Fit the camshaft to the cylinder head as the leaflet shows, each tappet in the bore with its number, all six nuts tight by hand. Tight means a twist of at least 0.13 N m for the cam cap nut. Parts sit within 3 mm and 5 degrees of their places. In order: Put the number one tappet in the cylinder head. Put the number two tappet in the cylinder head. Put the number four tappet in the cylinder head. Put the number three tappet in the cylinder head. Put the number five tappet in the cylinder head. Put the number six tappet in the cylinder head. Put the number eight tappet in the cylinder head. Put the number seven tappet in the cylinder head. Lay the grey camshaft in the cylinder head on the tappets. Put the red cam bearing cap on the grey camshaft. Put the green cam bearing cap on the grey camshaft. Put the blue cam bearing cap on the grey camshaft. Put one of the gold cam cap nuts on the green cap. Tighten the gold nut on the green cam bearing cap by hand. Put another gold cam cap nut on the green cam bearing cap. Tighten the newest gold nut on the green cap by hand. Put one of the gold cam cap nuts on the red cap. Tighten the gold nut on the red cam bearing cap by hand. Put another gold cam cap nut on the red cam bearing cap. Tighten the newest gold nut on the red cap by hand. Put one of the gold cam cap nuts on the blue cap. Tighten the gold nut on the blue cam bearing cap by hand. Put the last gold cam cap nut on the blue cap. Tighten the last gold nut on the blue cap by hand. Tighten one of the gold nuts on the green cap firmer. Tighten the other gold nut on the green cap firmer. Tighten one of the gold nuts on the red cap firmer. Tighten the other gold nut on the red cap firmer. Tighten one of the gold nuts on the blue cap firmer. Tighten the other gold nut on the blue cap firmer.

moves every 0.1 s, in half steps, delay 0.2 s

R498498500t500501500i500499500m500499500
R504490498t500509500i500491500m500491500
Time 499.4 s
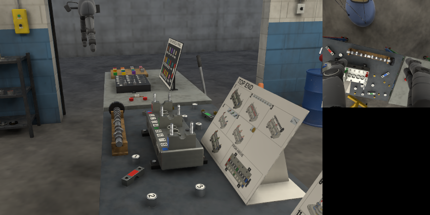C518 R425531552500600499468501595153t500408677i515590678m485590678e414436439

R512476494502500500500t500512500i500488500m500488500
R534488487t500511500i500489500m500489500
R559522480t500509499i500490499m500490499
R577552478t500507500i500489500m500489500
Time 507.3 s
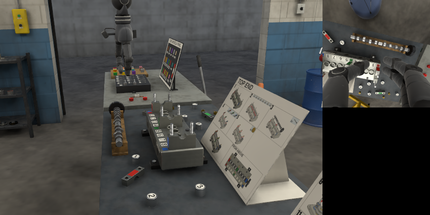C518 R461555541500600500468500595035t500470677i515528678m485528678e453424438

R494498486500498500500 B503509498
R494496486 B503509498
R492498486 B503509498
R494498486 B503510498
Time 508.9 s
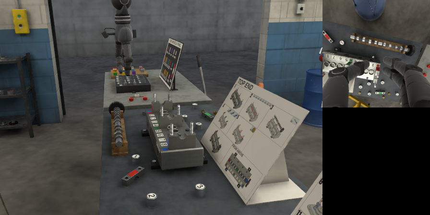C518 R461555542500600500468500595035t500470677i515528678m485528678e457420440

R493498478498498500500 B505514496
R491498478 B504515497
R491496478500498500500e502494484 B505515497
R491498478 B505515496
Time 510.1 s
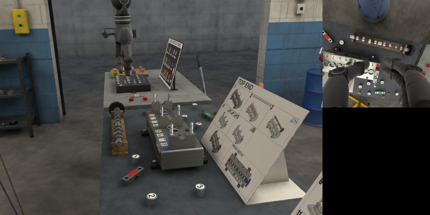C518 R461555542500600500467500595035t500470677i515528678m485528678e459417443

R491498476e499494480 B505517496
R491498474 B505517496
R491496474 B506517496
R493498474500498500500 B506517496
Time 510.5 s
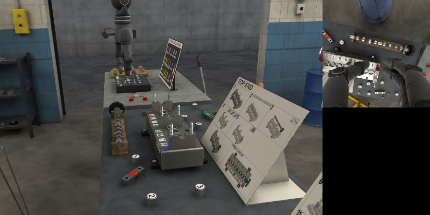C518 R461555542500600500467500595035t500470677i515528678m485528678e459416444

R493498474 B506517496
R491498474 B506517496
R491498474498498500500 B506517496
R491498474 B505517496
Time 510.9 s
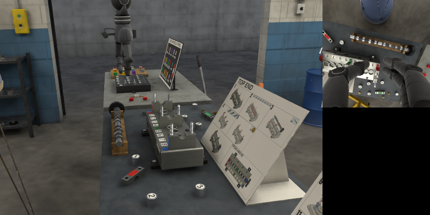C518 R461555542500600501468500595035t500470677i515528678m485528678e460416444

R491498474500498500500e499496478 B505518496
R491498474 B506518496
R491498476500498500500 B506517496
R493498476 B506517496
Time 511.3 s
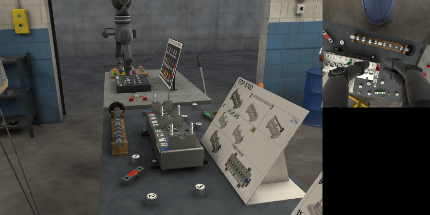C518 R461555542500600500468500595035t500470677i515528678m485528678e460414445

R491498474 B506518496
R489498474500498500500 B506518496
R491498474 B505517496
R491496474498498500500 B505517496
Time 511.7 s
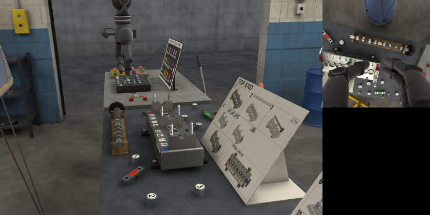C518 R461555542500600501468500595035t500470677i515528678m485528678e460414445

R491496472e495496478 B506517496
R491498474e495496478 B506517496
R493500476500498500500 B505517497
R491498476 B505517497
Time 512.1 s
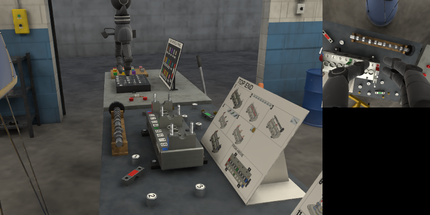C518 R461555542500600500468500595035t500470677i515528678m485528678e459413446

R491498474500498500500 B506517496
R491498474 B506517496
R493498476 B505517496
R493498478500498500500 B505516496
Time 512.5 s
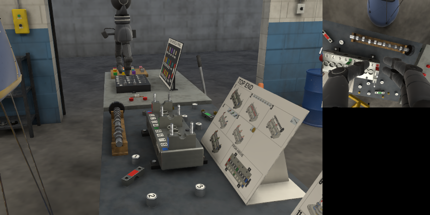C518 R461555542500600501467500595035t500470677i515528678m485528678e458413446

R489498476 B505516496
R491498474498498500500e493496478 B506516496
R493496476 B506516496
R493496480 B505516497
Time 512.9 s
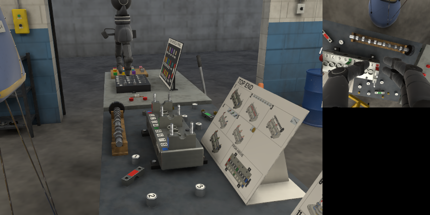C518 R461555542500600501467499595035t500470677i515528678m485528678e458413446

R491498478500498500500 B505516497
R489498476 B505515496
R491498476 B505515496
R493498478 B505515497
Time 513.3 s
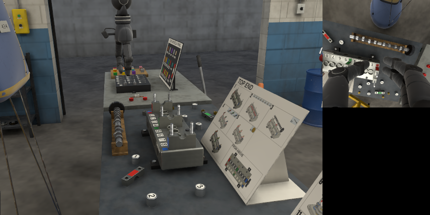C518 R461555543500600500467500595035t500470677i515528678m485528678e456412448

R493498480498498500500 B504514497
R493498482 B504514497
R491498480500498500500e493500478 B505514497
R493498480 B505514497
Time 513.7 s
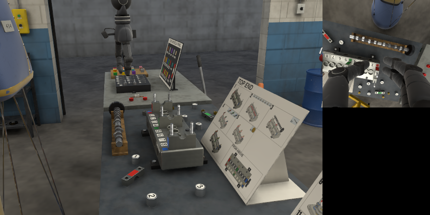C518 R461555542500600500468500595035t500470677i515528678m485528678e455412448

R493498480 B504513497
R493498480 B504513497
R493496480 B504513497
R493498482500498500500 B504513497
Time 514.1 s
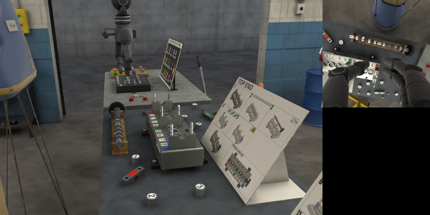C518 R461555543500600500468500595035t500470677i515528678m485528678e454412448

R494498484 B504512497
R494498484 B504511497
R494498484 B504511497
R494498484498498500500 B504511497
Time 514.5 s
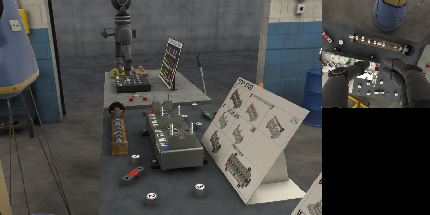C518 R461555543500600501468499595035t500470677i515528678m485528678e453413448

R494498486e494498486 B503511498
R494498488e494498484 B503510498
R494496488e493502480 B503510498
R494498486e493504478 B503510498
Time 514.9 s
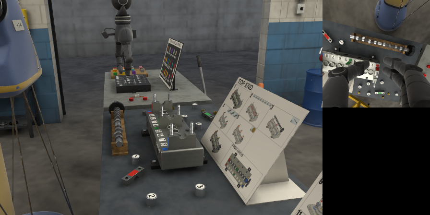C518 R461555543500600500467500595035t500470677i515528678m485528678e451413449

R494498486500498500500e493504480 B503509498
R496498488 B503508498
R496498488 B503508498
R494498490 B503508498
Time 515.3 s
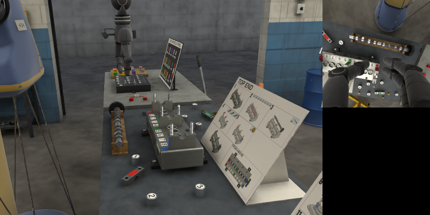C518 R461555543500600500468500595035t500470677i515528678m485528678e450412449

R494496492 B502508498
R496496492 B502507498
R496498492 B502506499
R496498492 B502506499
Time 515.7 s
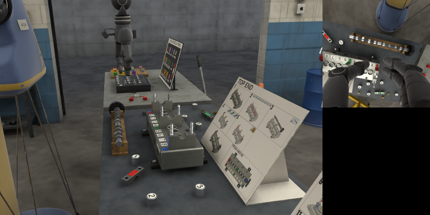C518 R461555543500600500468500595035t500470677i515528678m485528678e449413449

R496498492500498500500 B502506499
R496498494 B502505499
R496498496 B502504499
R496498496 B501504499
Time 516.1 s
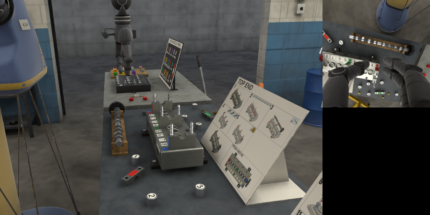C518 R461555543500600500468500595035t500470677i515528678m485528678e448413449

R496498496 B501504499
R496498498 B501504499
R496498498
R496498498 B501502499
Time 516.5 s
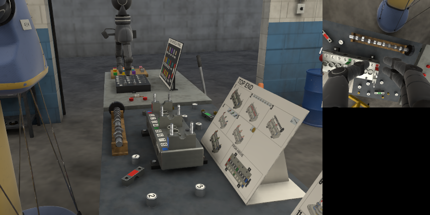C518 R461555543500600500467499595035t500470677i515528678m485528678e447413449

B501502499
R498498500
B500501500
R496496500
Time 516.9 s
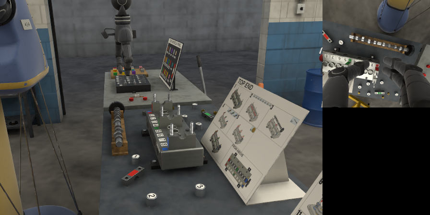C518 R461555543500600500468499595035t500470677i515528678m485528678e447414449

hold
hold
R498498502
hold
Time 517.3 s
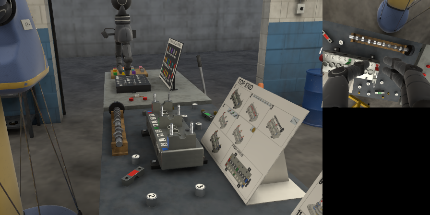C518 R461555543500600500468500595035t500470677i515528678m485528678e447414449

hold
R500510488500496500500e507532474
R503526470498490498500e514566448
R508544446498482498500e516602422
R512558430500478500500e502598416
